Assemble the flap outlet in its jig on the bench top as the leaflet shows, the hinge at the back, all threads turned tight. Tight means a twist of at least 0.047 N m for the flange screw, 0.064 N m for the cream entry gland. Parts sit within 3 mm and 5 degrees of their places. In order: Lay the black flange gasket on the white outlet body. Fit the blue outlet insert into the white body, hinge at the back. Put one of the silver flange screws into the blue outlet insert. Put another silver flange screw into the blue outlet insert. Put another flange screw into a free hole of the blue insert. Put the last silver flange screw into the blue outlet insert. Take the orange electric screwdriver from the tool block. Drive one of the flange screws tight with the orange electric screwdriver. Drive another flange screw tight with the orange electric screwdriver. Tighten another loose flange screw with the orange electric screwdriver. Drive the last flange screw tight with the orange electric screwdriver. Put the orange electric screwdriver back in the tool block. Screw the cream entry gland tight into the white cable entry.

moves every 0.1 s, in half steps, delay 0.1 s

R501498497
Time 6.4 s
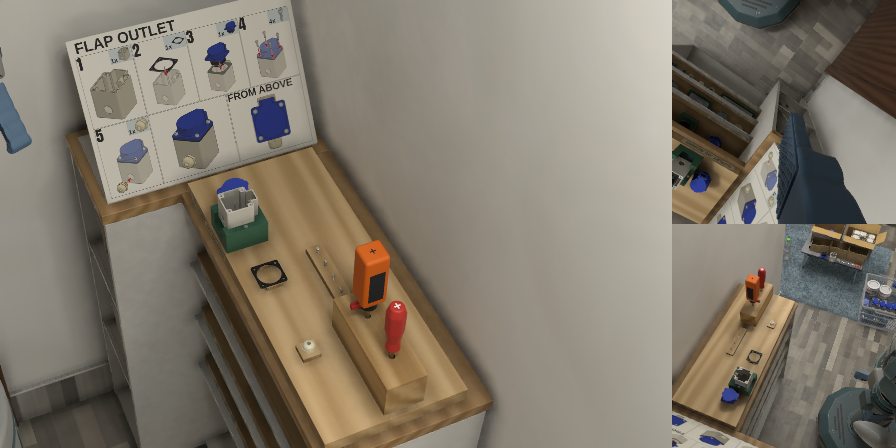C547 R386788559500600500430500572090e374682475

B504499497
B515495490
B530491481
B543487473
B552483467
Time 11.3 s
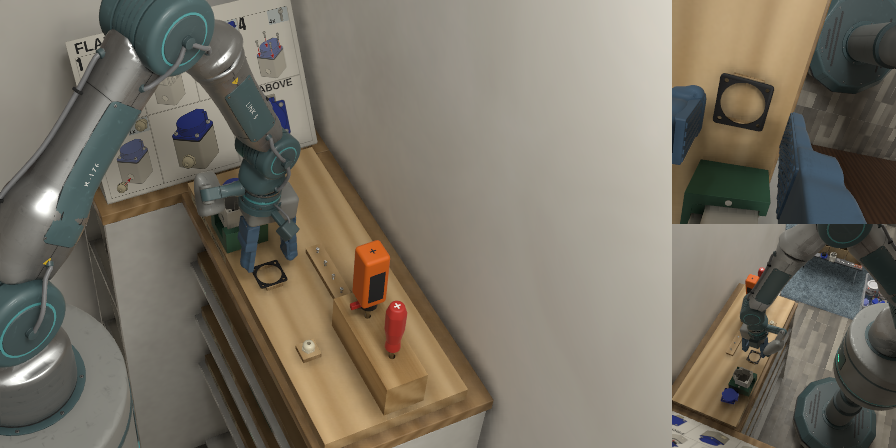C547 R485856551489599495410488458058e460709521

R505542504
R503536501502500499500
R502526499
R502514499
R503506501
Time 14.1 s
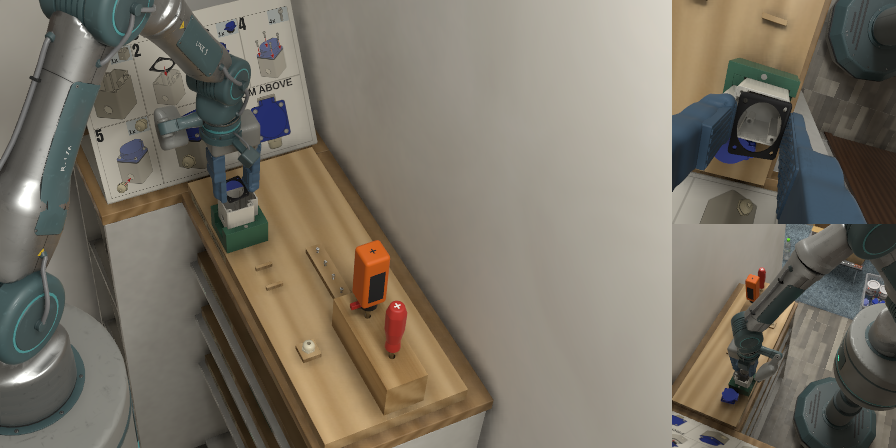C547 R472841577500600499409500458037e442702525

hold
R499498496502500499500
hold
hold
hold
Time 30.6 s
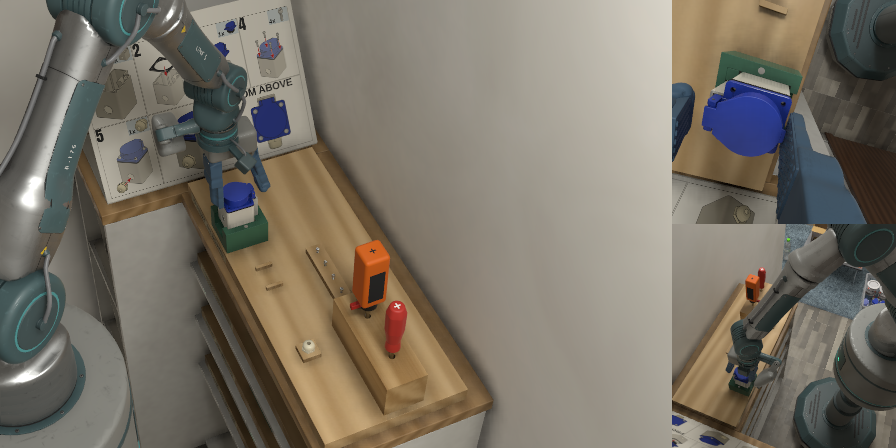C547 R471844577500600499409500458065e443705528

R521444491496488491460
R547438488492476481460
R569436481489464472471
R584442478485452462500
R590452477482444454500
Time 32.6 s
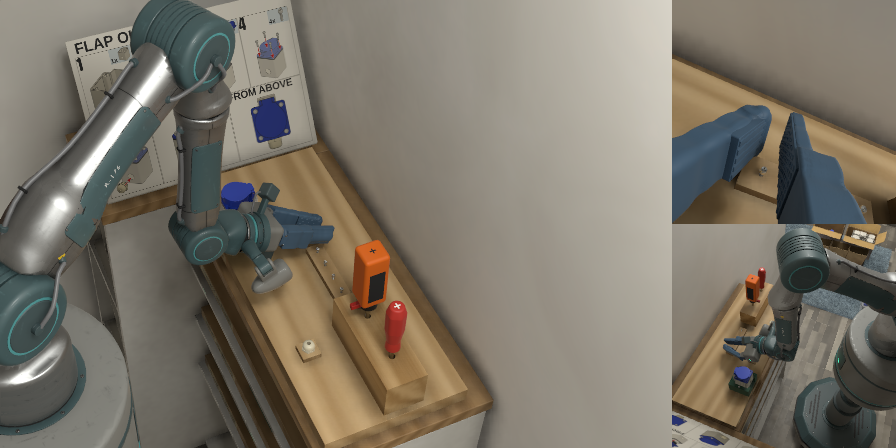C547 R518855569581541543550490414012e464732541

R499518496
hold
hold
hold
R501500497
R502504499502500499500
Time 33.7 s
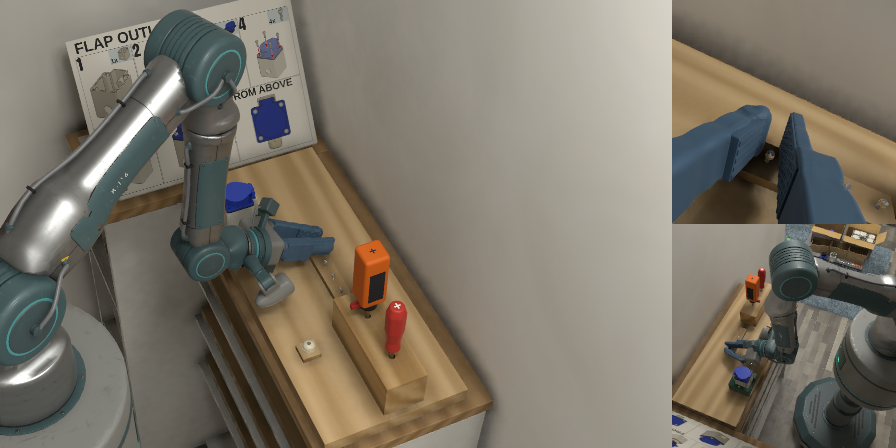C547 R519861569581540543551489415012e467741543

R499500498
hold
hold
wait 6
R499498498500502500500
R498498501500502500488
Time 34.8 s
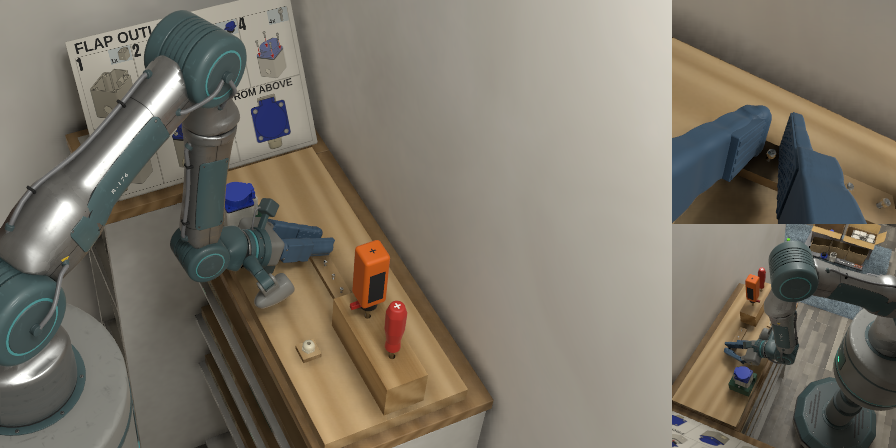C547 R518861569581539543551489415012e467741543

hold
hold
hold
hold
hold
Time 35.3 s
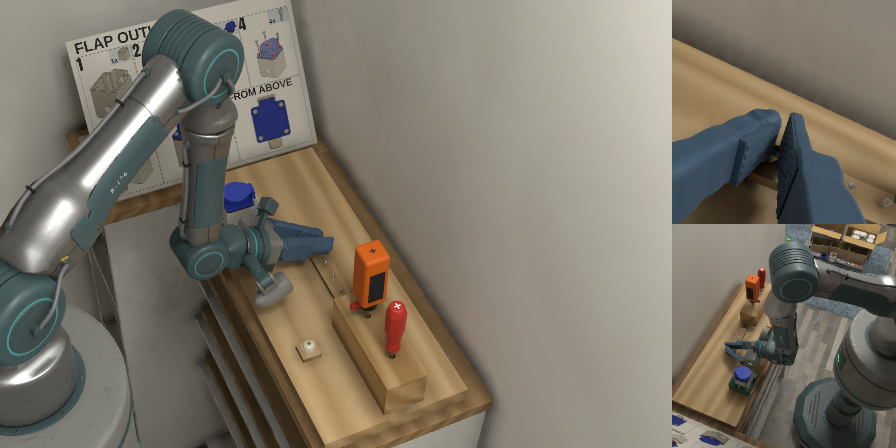C547 R518861570581540543550489414005e466741544

hold
hold
R499480496
R497462495498500501500
R485452491497498502500
R470450486494496502500
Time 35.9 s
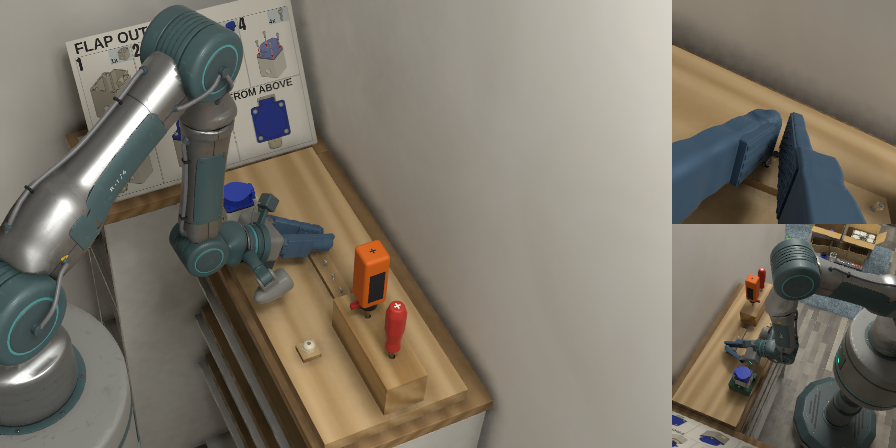C547 R518858569581540543550489414005e465737543

R452440481491492504500
R437432484486488504500
R423428496483482504500
R419432512483476504500
R417440533484472501500
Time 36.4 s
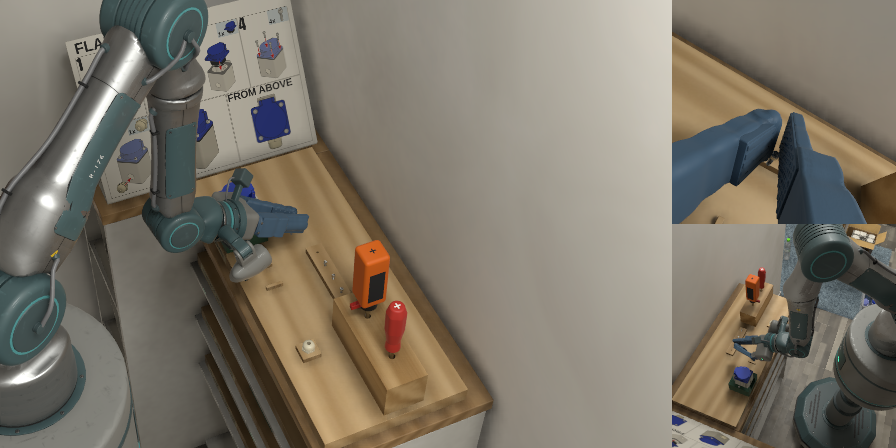C547 R505842567576547545558482421005e454718536

R420450553484470501500
R431468574486468500500
R447486587487470499500
R468508586492476498500
R482522574494484499500
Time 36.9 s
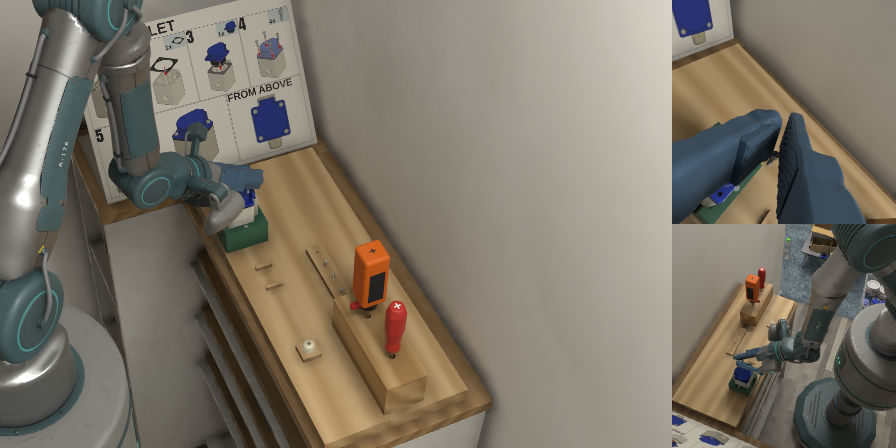C547 R486832582563554556576472441005e438704530

R494530545498490501500
R498530518
R498518501
hold
hold
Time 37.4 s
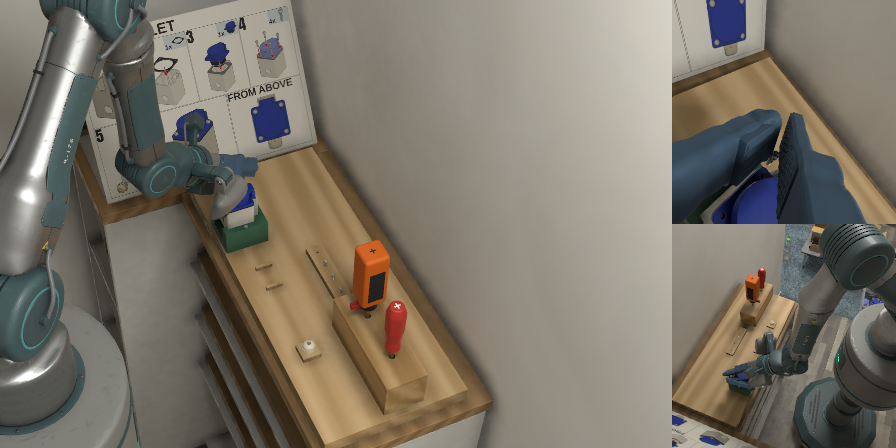C547 R484839593558555559580471448005e438711537

hold
hold
R500498493
R498498489
R497500488
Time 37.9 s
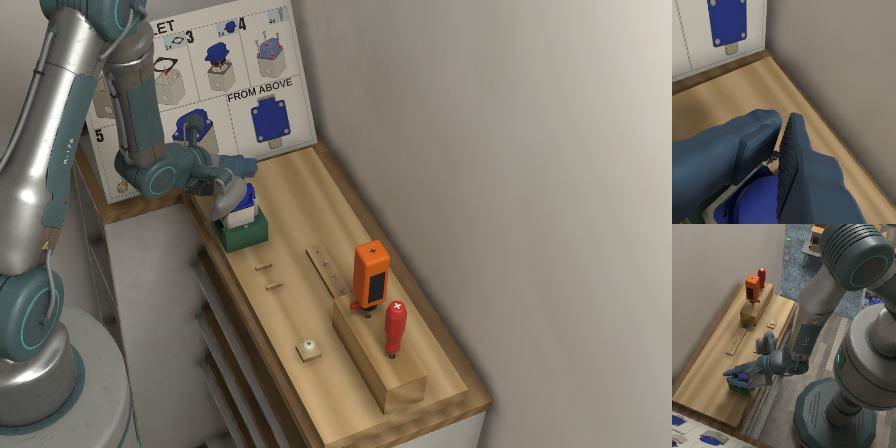C547 R484839593558556559580471448005e438711537

R495500489
R497502492
hold
R501502497
hold
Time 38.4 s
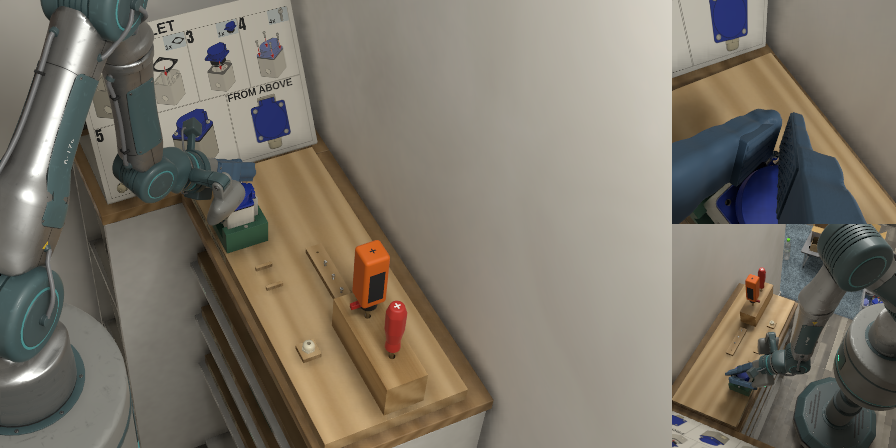C547 R483840592558556559580471448005e438711537

R498500497
R498500497
hold
R501500497
R501500497
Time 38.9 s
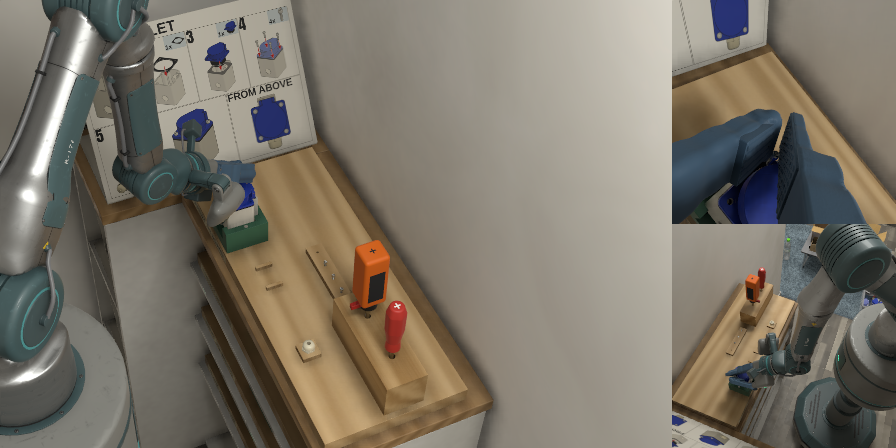C547 R483841592558555559580471448005e439712538

R499500496
R499500496
hold
R501496497
hold
hold
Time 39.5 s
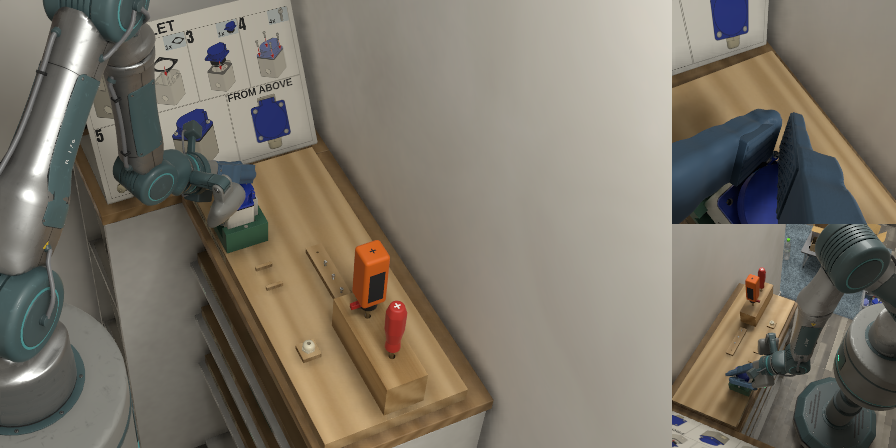C547 R484841591558556559580471448005e439712538

R498498497
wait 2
R501498497500500500509
hold
R501496497500500500510
R498496497500500500503
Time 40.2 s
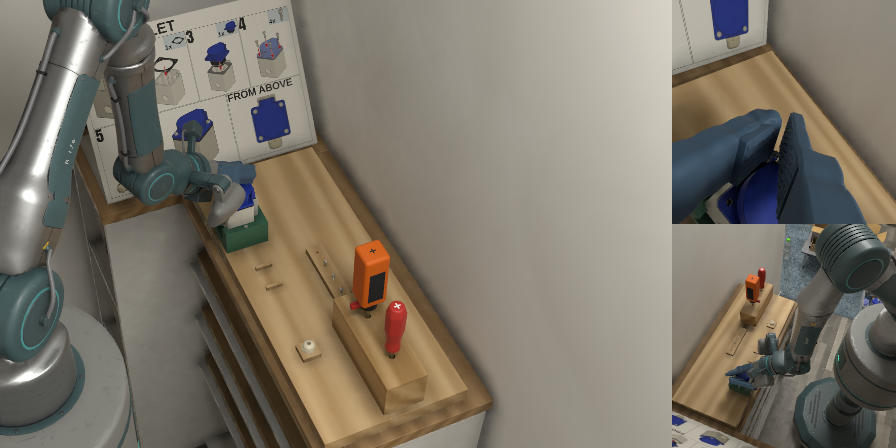C547 R484841591558556559580471448005e439712538

hold
hold
hold
hold
hold
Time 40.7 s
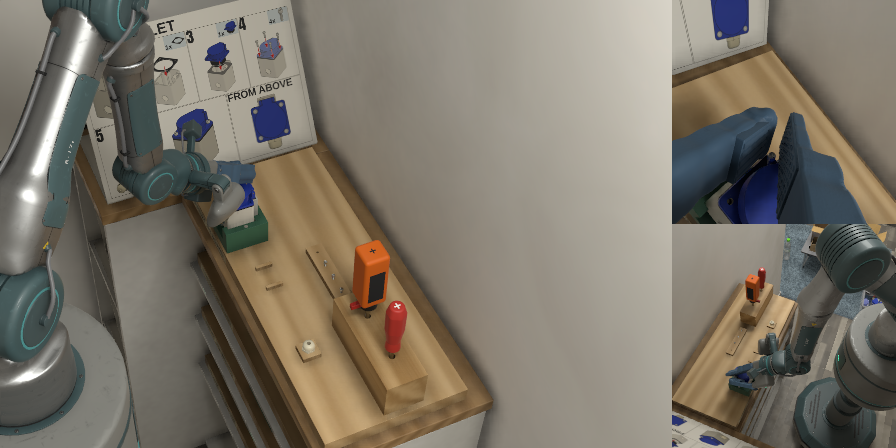C547 R483841591558556559580471448008e439712538

R500478493500500500504
R502462484502502499500
R507456457503508501500
R514464431506514501500
R530476411508522502500
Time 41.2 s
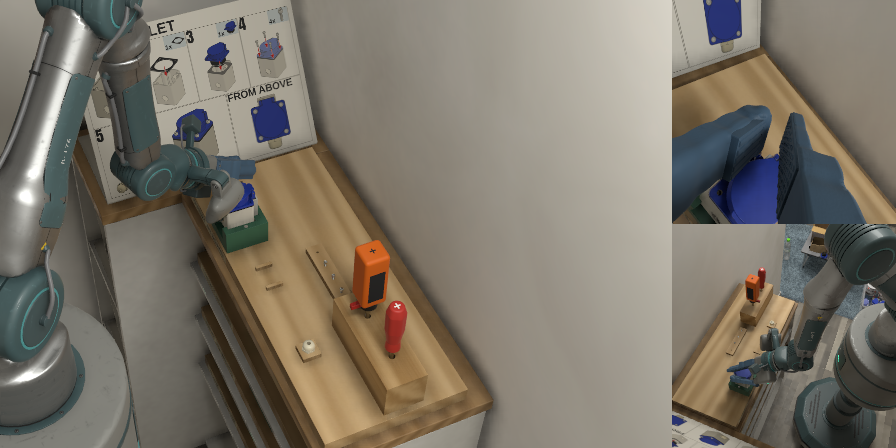C547 R484836588560555558579471446012e438707533

R547490404510528501500
R566508411512534500500
R578524422514536500500
R585540440515534497500
R587548455516532495500
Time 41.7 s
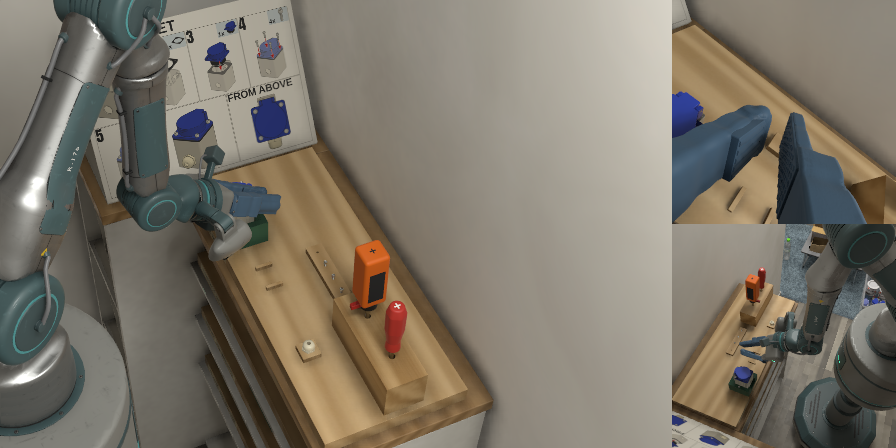C547 R497835566572551547563479426012e447708530

R587558476516528495500
R584562493517524493500
R568562505514518493500
R547556510510510493500
R524546508505506497500
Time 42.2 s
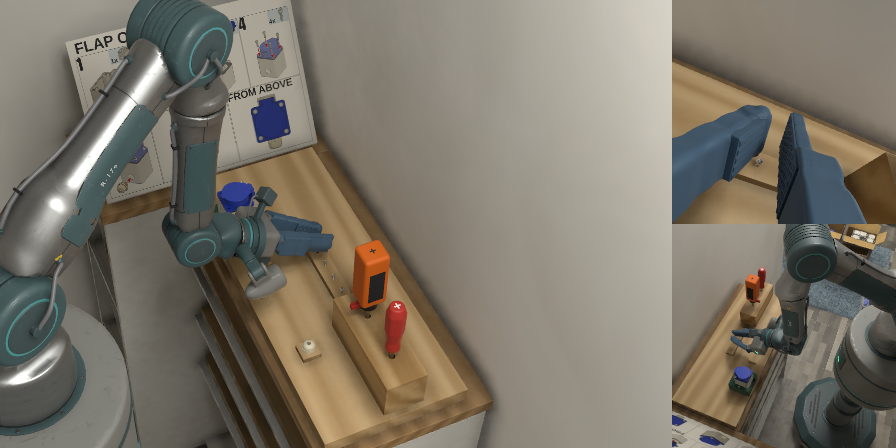C547 R519850560584542536544488411012e464729537

R508538502
R500522500
hold
hold
hold
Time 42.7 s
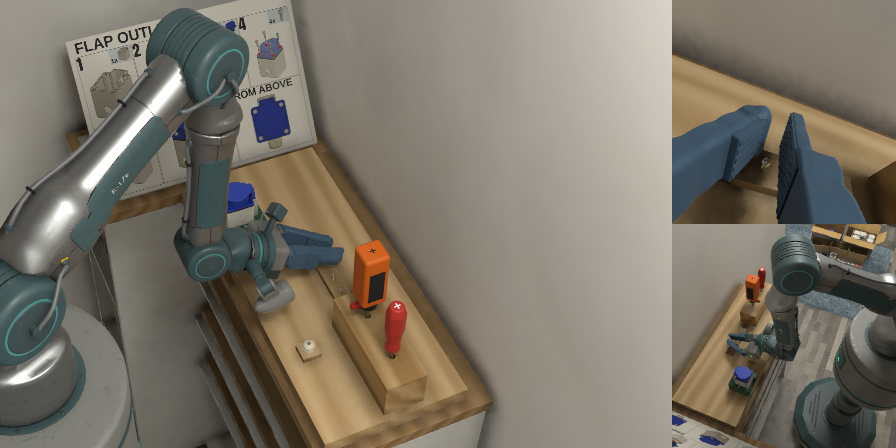C547 R522859561585540534541489410012e468739541

R499500498
R496504498
R496506498
R498506497
R499504498
R499504498
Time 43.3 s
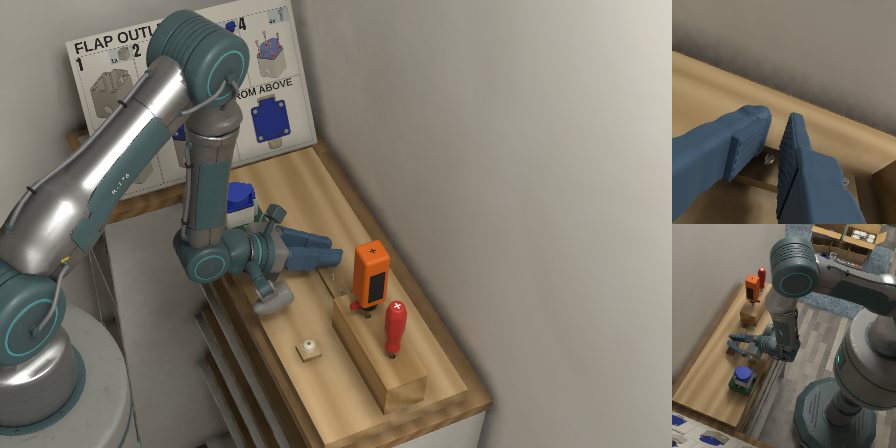C547 R522860561585540534542489410012e468740542

hold
hold
R501500497
hold
hold
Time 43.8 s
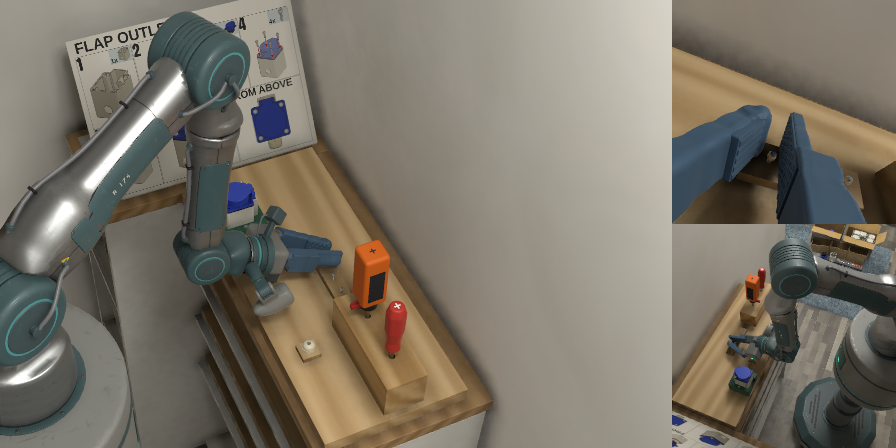C547 R522861562585540534542489410012e469741542

R499500498
hold
R499498498
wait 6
R496496498500500500488
hold
hold
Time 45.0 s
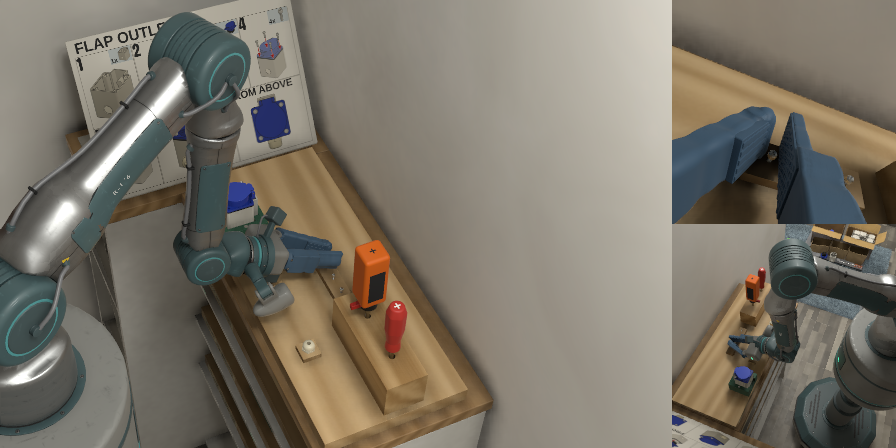C547 R522861562585540534542489410005e469741542

R499498498
hold
hold
R498480497
R494460494500502500500
R483446485498512501500
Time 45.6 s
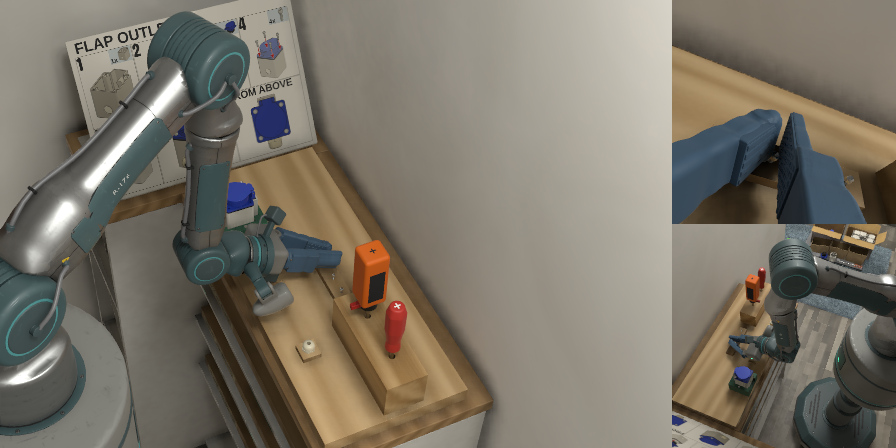C547 R522860562585540534542489410005e468740542

R470444477498526504500
R456438469494544506500
R445432467493558507500
R437436474493566507500
R440444485494570509500
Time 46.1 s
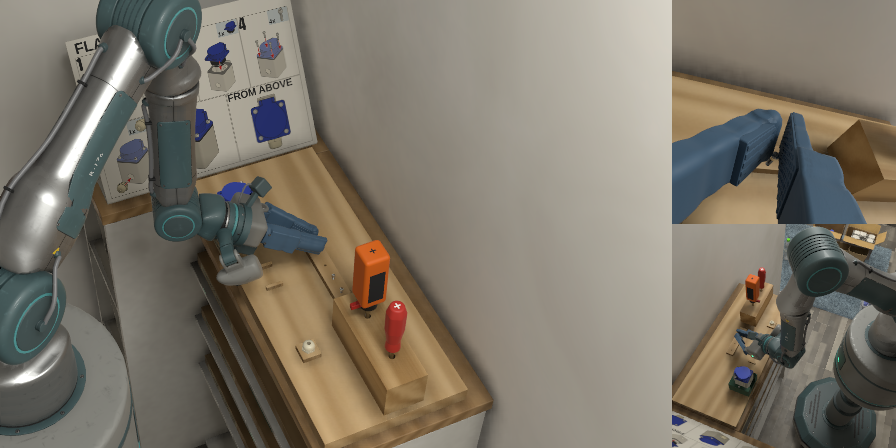C547 R513845556589544509516487402004e450723542

R443454497493572512500
R445460507493576514500
R446466516492576513500
R446474523492576513500
R452486536492576513500
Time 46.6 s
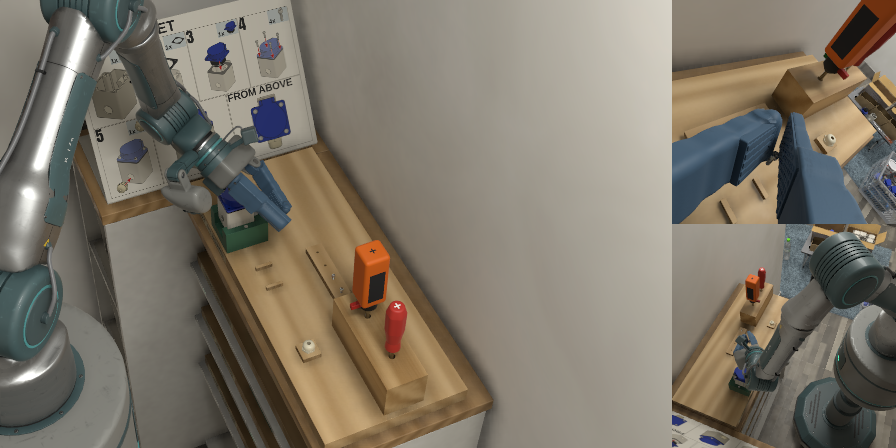C547 R498834556571551452455480413005e436717544

R460496548493574512500
R470510553493564512500
R479520552494550509500
R490530535496532505500
R495534518498516501500
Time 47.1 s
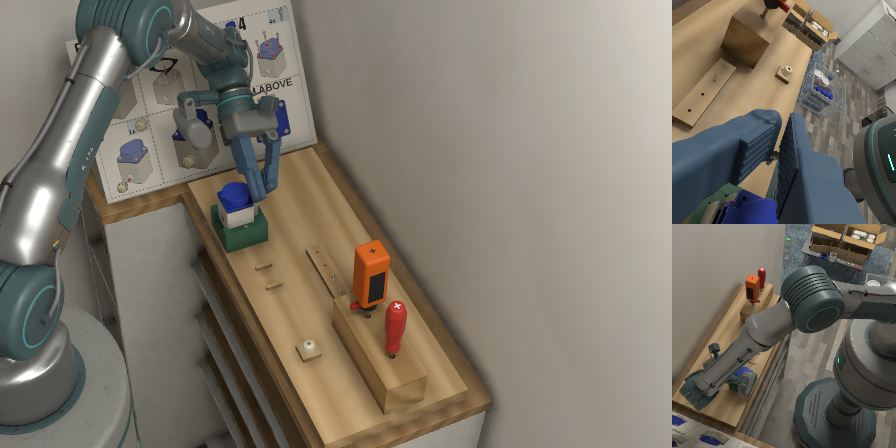C547 R489834569526553419417469453005e444738555

R498524501500506500500
hold
hold
R499498498
hold
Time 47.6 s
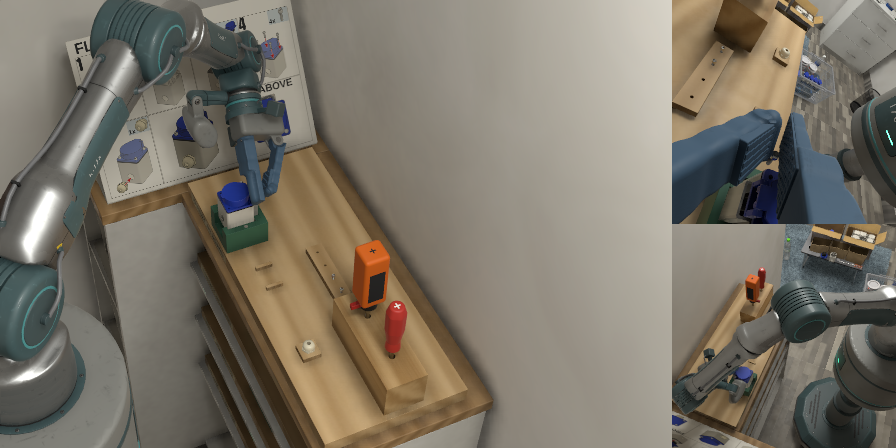C547 R488839572520552417414468459005e446745557

hold
hold
R496498498
R492498498
R487500499
R487500499
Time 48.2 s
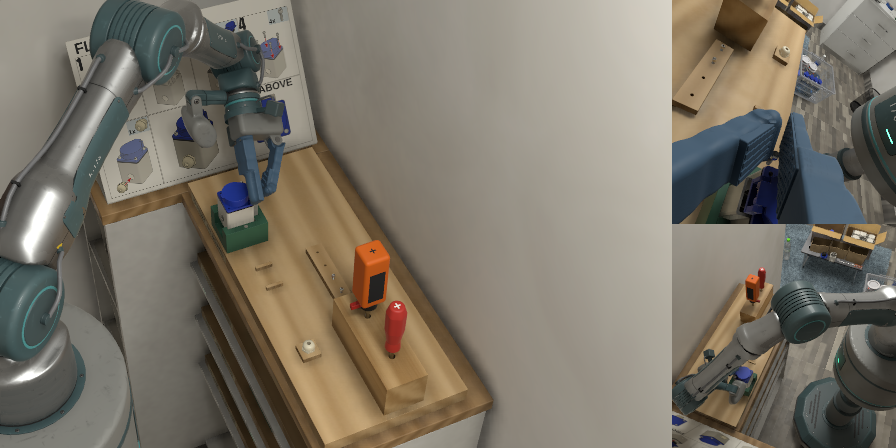C547 R488839572520552417414468459005e446746558

R490502499
hold
R499502498
hold
R499500496
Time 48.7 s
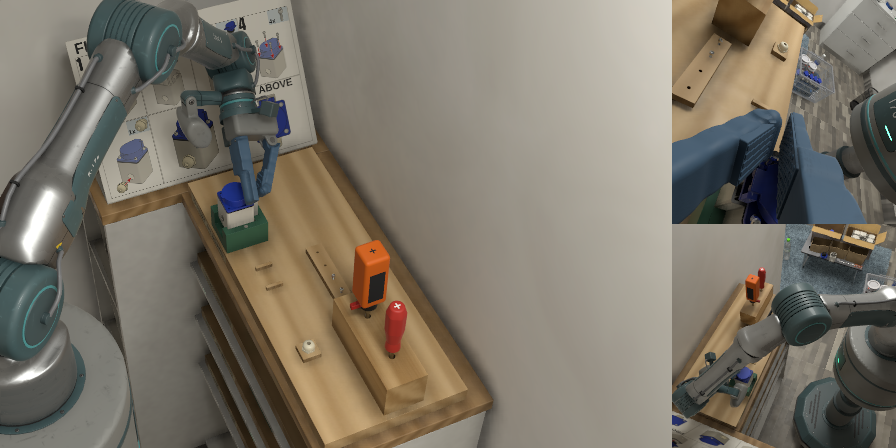C547 R486840572520552417414468459005e445746558

R499500496
hold
R499500498
R499500498
hold
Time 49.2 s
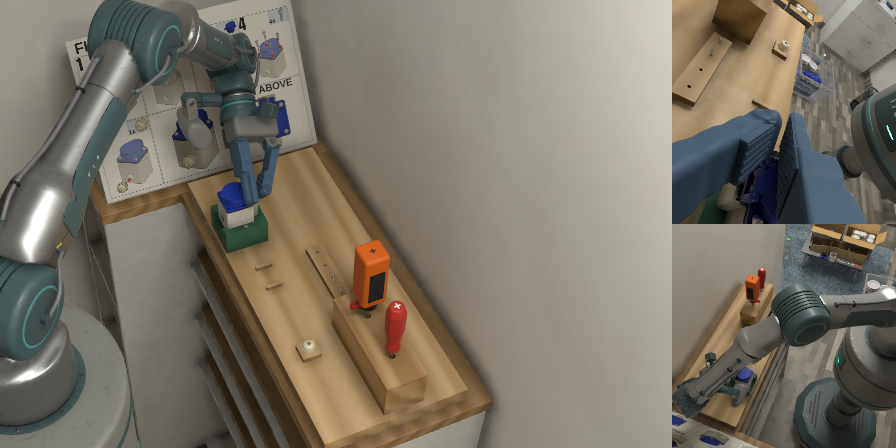C547 R486841572520552417414468459005e445746558

R499496496
hold
hold
hold
R499498498
hold
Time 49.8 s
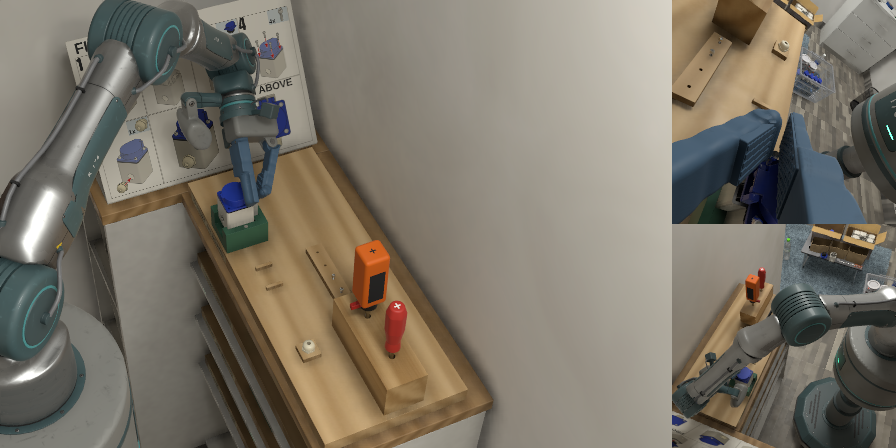C547 R486841572520552417414468459005e445746558

R501496497
R502492496
R506488494
R509488492
R509492492
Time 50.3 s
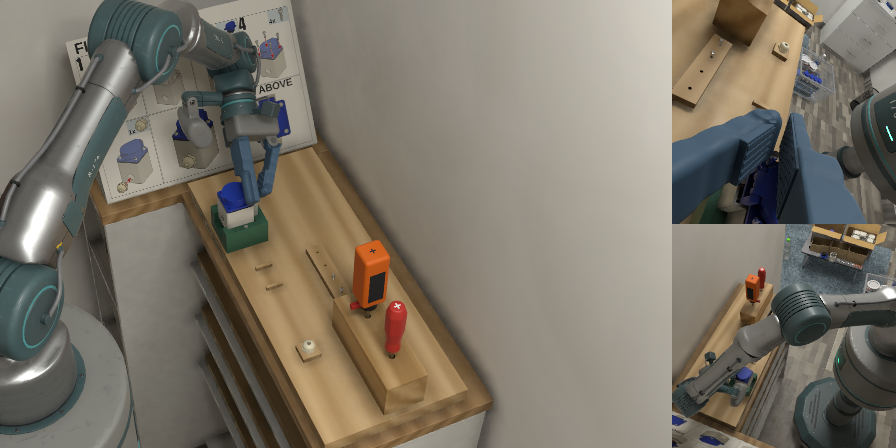C547 R486840572520552417414468459005e445746558

R506496494
hold
hold
hold
R496496498
R493498500
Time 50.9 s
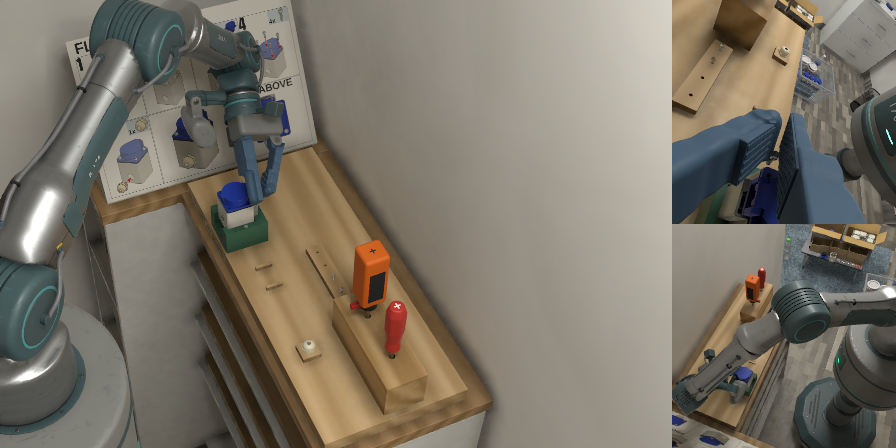C547 R488839572520552417414468459005e446745557

R488500500
R488502500
hold
R496500498
R499502496
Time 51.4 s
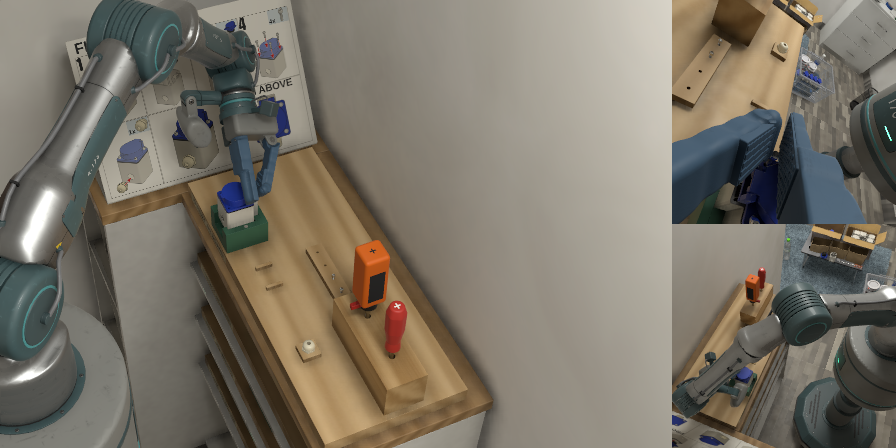C547 R486840572520552417414468459005e445746558

hold
R501500497
R499500498
hold
R498500497
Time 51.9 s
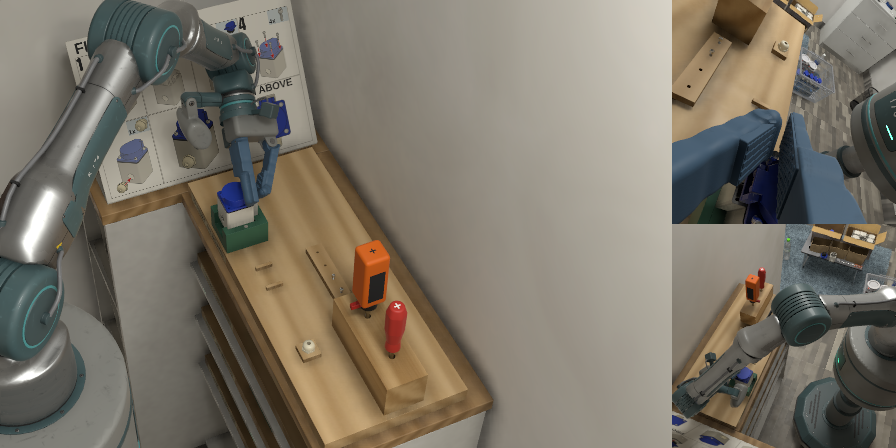C547 R486841572520552417414468459005e445746558

hold
hold
R501496497
hold
hold
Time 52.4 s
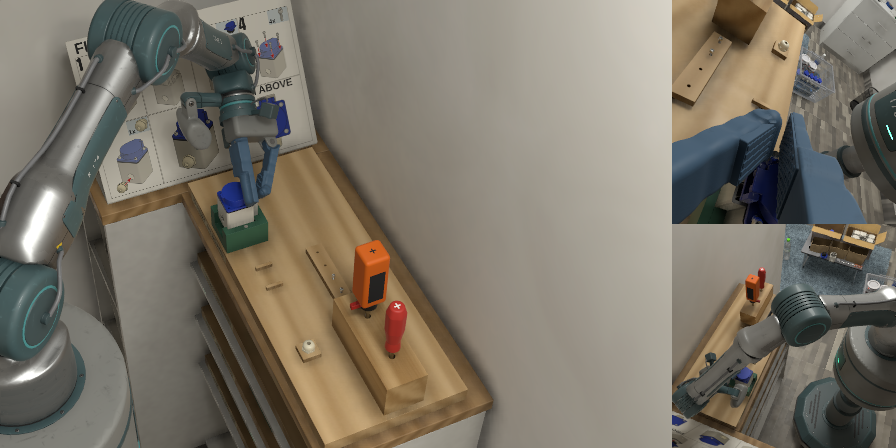C547 R486841572520552417414468459005e445746558

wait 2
R501494494
R504490495
R507488493
R509490492
R507494493
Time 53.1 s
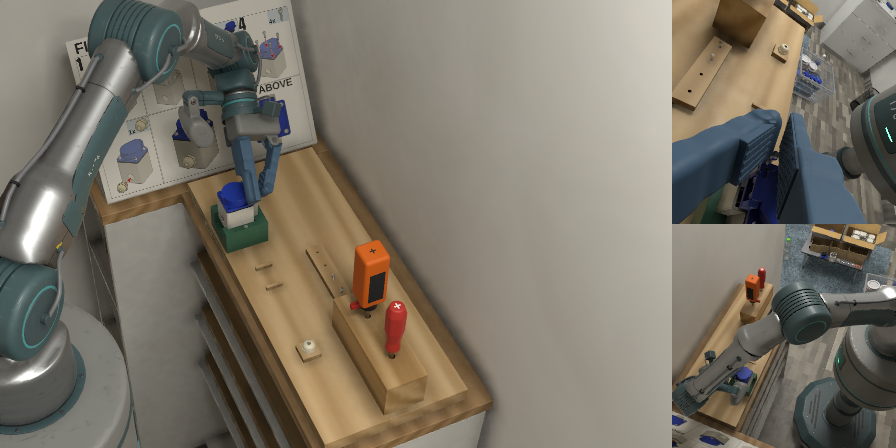C547 R487839572520552417414468459005e445745558

hold
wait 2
R498498497
R494498499
R490500499
R488502500
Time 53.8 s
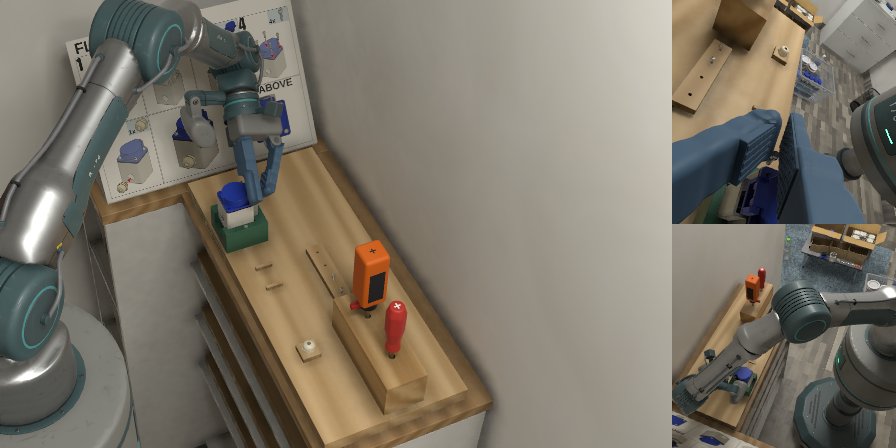C547 R487839572520552417414468459005e446745558

R493502500
R497502499
R498502497
hold
R498500497
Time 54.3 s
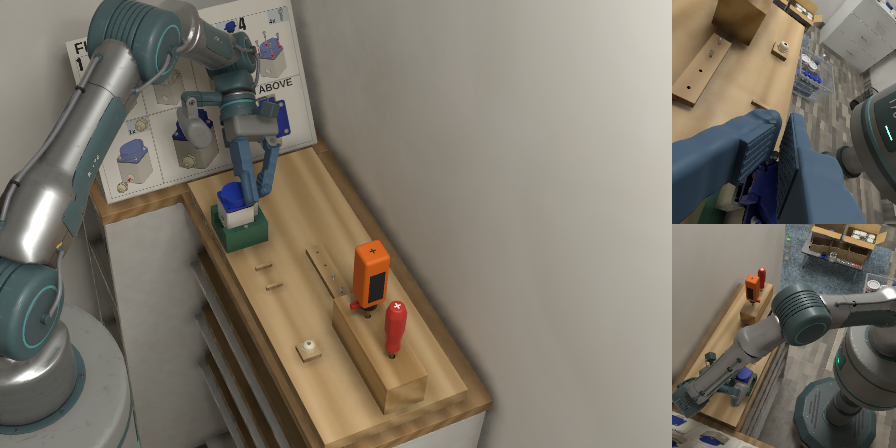C547 R486841572520552417414468459005e445746558

R501500497
R501500497
R501500497
hold
hold
R498496497
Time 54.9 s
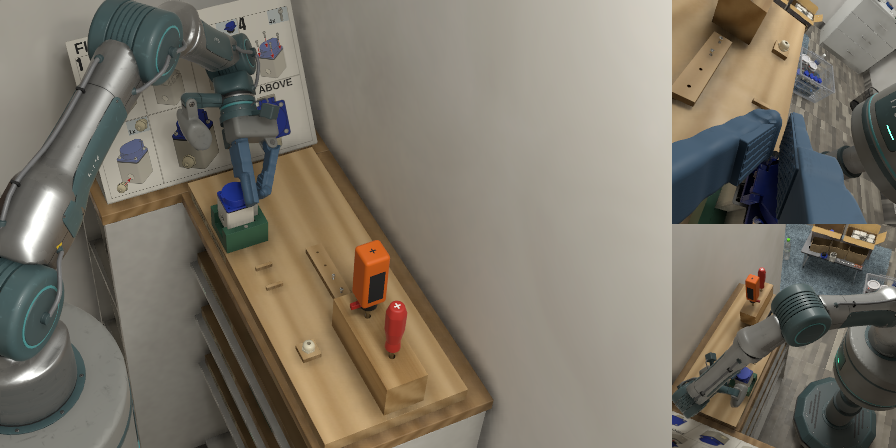C547 R486841572520552417414468459005e445747558

hold
hold
R501498497
hold
hold
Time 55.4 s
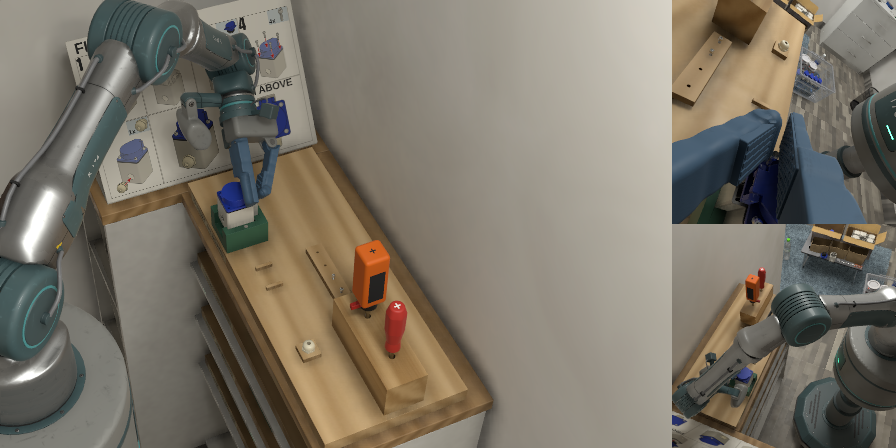C547 R486841572520552417414468459005e445746558

R502492496
R504488495
R507488493
R510490493
R508494495
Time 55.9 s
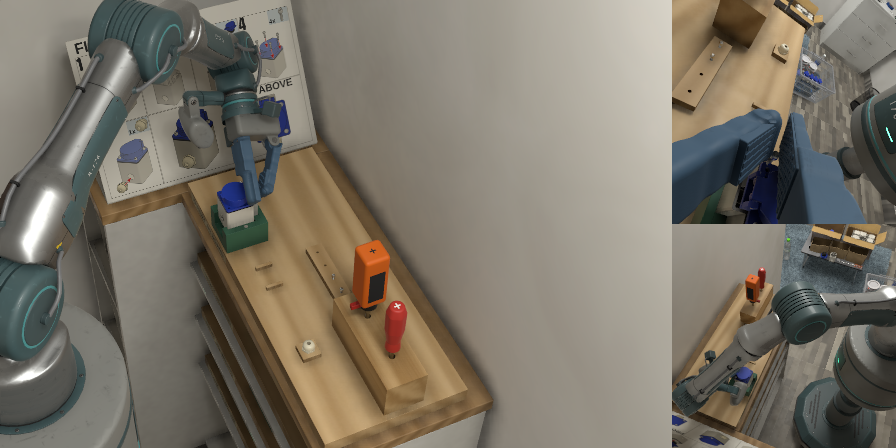C547 R487840572520552417414468459005e445745558

R504496495
hold
hold
R498498497501498502500
R496500498503498505500
R494500499503496505500
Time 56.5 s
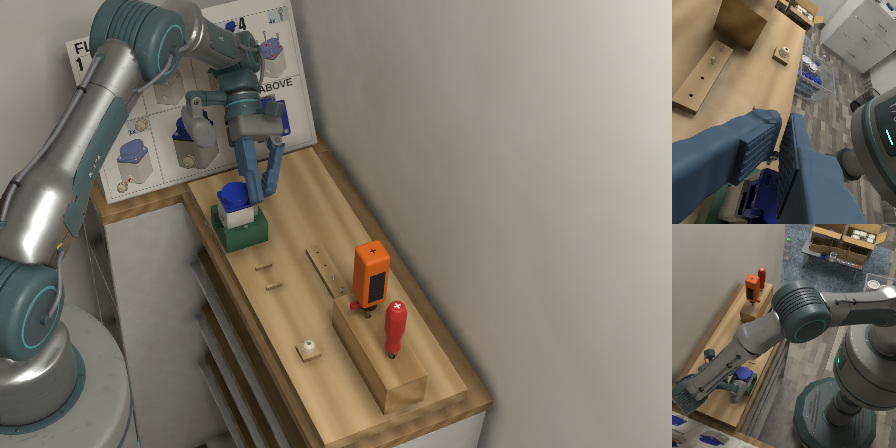C547 R488839571520552417415468459005e446745557

R496500498503496505500
R496500498503496505500
R497500499506496506500
R494500499505496504500
R494500499503496505500
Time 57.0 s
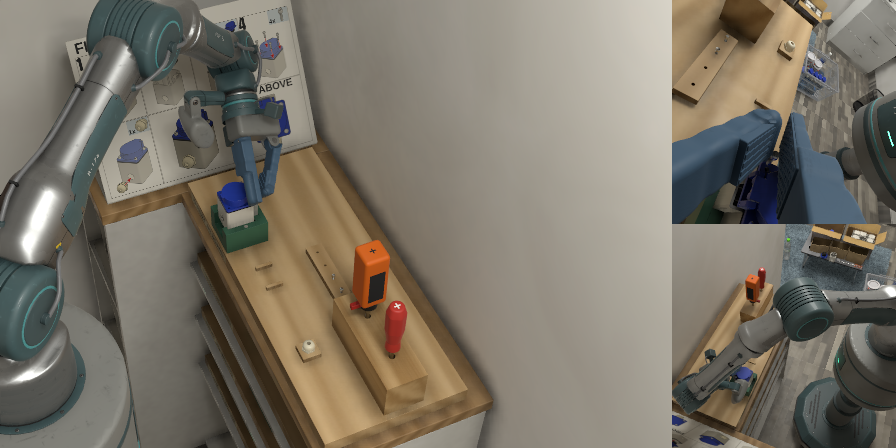C547 R487840572520556420418465455005e445743557

hold
hold
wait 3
R499496496
hold
R499496496
